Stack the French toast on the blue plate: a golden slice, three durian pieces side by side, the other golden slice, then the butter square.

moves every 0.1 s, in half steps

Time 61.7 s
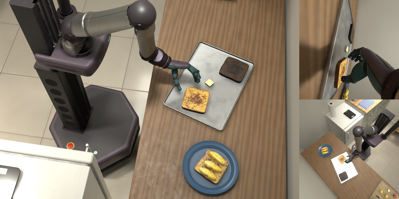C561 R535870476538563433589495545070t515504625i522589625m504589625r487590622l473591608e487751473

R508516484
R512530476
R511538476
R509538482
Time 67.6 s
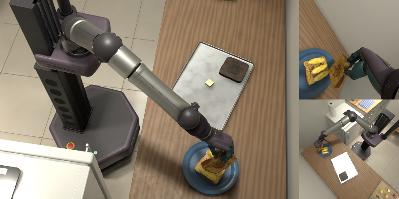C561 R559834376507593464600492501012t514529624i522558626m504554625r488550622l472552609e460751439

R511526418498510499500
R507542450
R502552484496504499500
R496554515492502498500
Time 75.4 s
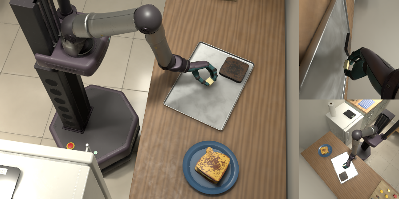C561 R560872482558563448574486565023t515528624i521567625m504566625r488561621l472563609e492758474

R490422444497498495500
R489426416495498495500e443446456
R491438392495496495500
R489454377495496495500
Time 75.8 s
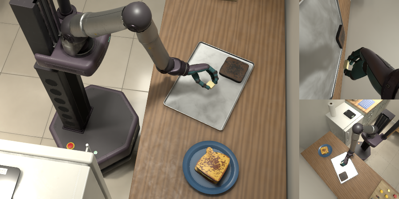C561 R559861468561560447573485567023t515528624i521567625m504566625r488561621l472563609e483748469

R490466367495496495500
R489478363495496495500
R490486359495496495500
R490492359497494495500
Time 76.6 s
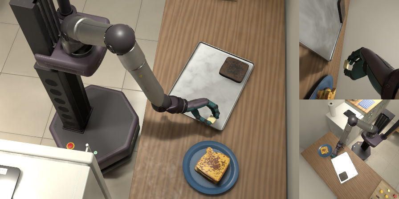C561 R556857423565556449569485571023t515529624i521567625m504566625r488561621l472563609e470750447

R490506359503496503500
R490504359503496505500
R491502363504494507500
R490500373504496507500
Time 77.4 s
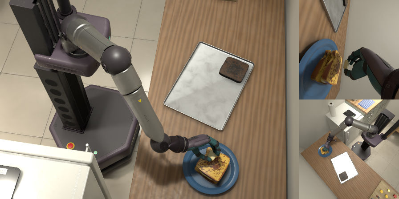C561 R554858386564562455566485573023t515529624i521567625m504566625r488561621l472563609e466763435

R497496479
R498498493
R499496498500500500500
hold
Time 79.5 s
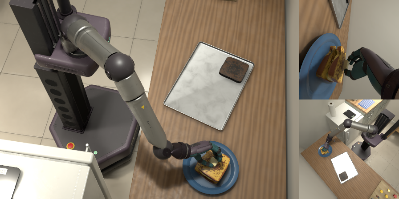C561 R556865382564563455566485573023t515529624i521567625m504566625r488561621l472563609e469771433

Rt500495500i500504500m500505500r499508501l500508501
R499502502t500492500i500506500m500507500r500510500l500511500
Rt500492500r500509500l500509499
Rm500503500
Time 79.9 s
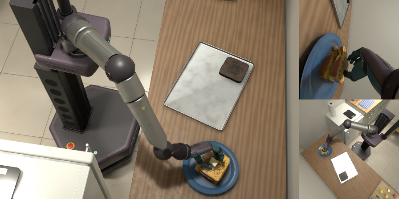C561 R556866382564563455566485573035t515522624i521572625m504572625r487571622l472574609e469772432

hold
hold
hold
Rt501499501
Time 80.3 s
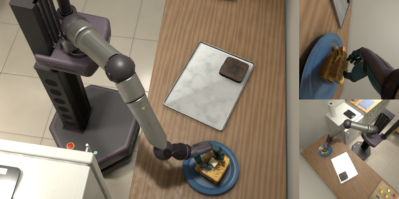C561 R556866382564563455566485573038t515520624i521573625m504573625r487573622l472576609e469772432

hold
hold
R495484503
R493468504t500498500i500502500m500502500r500502500l500502500
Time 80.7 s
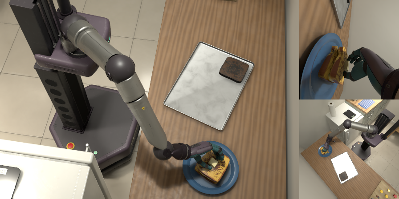C561 R556865382563563455566485573038t515520625i521573625m504573625r487573622l472576609e469772432

R488444507
R484426514t500496499i500505500m500505500r500505500l500505500
R476414521e475424524
R468412529t500496500i500505500m500505500r500505500l501504500e470418527
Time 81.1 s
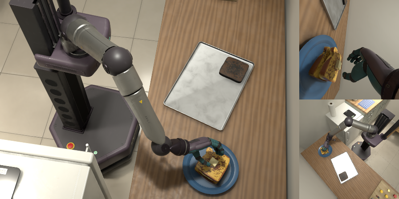C561 R554855384564563455566486573046t515516624i521577625m504578625r487578622l472580609e467762435

R450416541498500499500t500495500i500505500m500505500r500505500l501503500e459412530
R433424557497498497500t500495500i500505500m500505500r500505500l500505500
R417432571497500495500t500494500i500506500m500505500r500506500l500505500
R409438579495500495500t500495500m500504500l500504500
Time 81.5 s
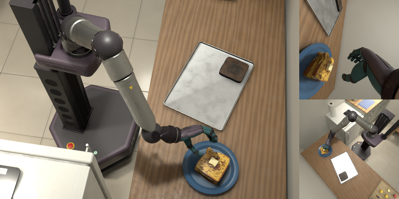C561 R545842392564561454566486574058t515511624i521584625m504584625r487584622l472586609e459747441

R412448576495500495500t500495500i500504500m500505500r500505500l500504500
R421460566497500495500t500495500i500504500m500504500r500504500l500504500
R439470552497498495500m500503500
R455480538t500498500
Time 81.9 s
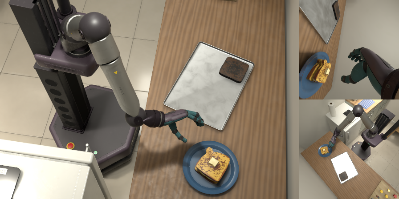C561 R532835403566558453566485574069t515505624i521589625m504589625r487589622l472590609e451736448

R472488521
hold
hold
R497498503
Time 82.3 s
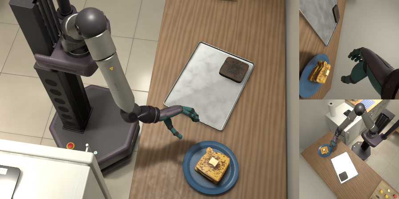C561 R528833406567557453565485575070t515504624i521589625m504589625r487590622l473590609e449733450

hold
hold
hold
hold
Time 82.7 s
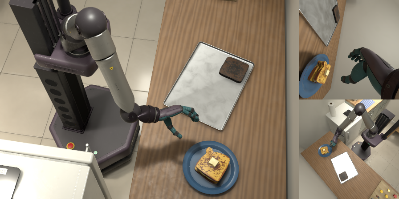C561 R528833406567558453565485575070t515504624i521589625m504589625r487590622l473590609e449733450

hold
hold
hold
hold
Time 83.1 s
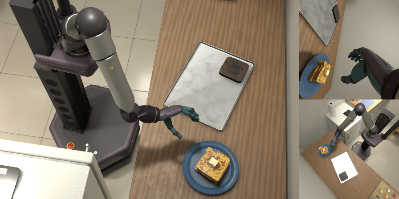C561 R528833406567558453565485575070t515504624i521589625m504589625r487590622l473590609e449733450

done
